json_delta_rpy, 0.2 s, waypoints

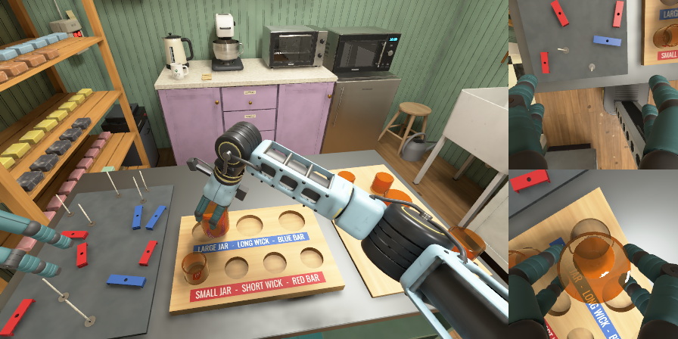R 528 81 114, 13 32 -94, 92 -39 0, 57, tips 19 -36 131, 19 38 131, -19 37 131, -19 -36 131. L 322 321 265, 21 0 -98, 0 -100 0, 112, tips 19 66 131, 19 -66 131, -19 -66 131, -19 66 131. Base. Camera 140 -1 548, 78 -3 -62, -4 -100 0

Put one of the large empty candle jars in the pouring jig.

{"right": {"position": {"x": 6.4, "y": 29.3, "z": -8.7}, "rotation": {"roll": 0.5, "pitch": -0.4, "yaw": -0.1}, "grip": 0.38, "thumb": {"thumb_x": 0.0, "thumb_y": 15.6, "thumb_z": -3.0}, "index": {"index_x": 1.0, "index_y": -28.8, "index_z": -6.0}, "middle": {"middle_x": 1.0, "middle_y": -28.9, "middle_z": -7.0}, "ring": {"ring_x": 1.0, "ring_y": 27.1, "ring_z": -6.1}}, "left": {"position": {"x": -0.1, "y": -0.4, "z": 0.1}}, "base": {"forward": -0.2, "left": 0.2, "turn_left": 0.0}}
